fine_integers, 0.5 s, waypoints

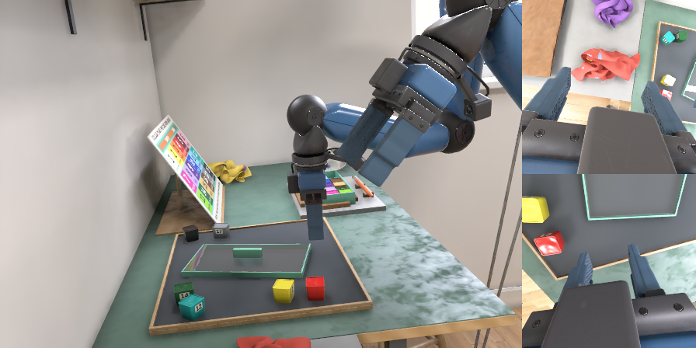R 437 -202 102, 0 -1 -100, -34 -94 1, 48. L 495 131 313, 63 -13 -77, -20 -98 0, 94. Camera 750 650 457, -24 -94 -25, -96 27 -10
43691,-20164,10175,30859,-5370,-16,4797,49495,13122,31313,28767,-2884,10457,9400

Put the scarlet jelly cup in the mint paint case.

47994,-11273,8162,30920,-5699,-22,4797,49493,13134,31314,28757,-2887,10458,9400
